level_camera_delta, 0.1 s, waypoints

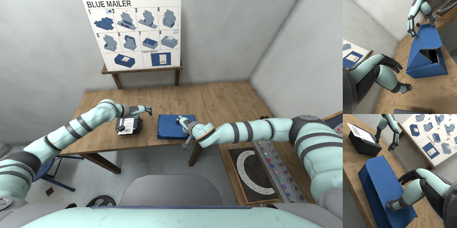R 51 536 306, -10 97 20, -44 -23 87, 60, tips 13 3 104, 18 76 105, 3 76 105. L -136 529 368, 22 96 15, -80 26 -54, 44, tips 13 -11 104, 18 -68 105, 3 -68 106. Base. Head 0 52. Camera 660, 0 81 59, 100 0 0

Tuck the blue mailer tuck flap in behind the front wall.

R500501502505500502499t500500500i500499500m500499500 L500501501500500500499t500501500i500501500m500500500 B500500500 E499500
